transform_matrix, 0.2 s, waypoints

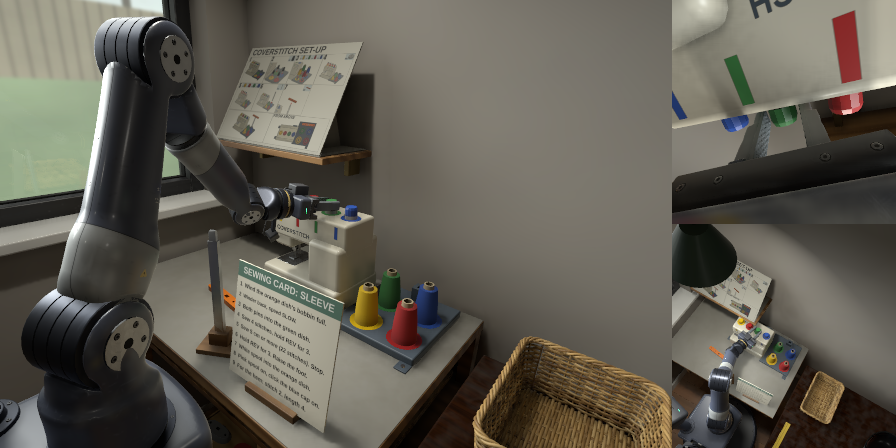R 616 77 259, 97 -21 -14, 21 98 -1, 35. Base. Camera -62 -491 520, 73 59 -33, 64 -77 4
matrix: -0.142 0.211 0.967 0.616 0.025 0.977 -0.210 0.077 -0.990 -0.005 -0.144 0.259; gripper: 0.035
base: 0.000 0.000 0.000

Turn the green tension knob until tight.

matrix: -0.143 0.212 0.967 0.616 0.025 0.977 -0.211 0.073 -0.989 -0.006 -0.145 0.259
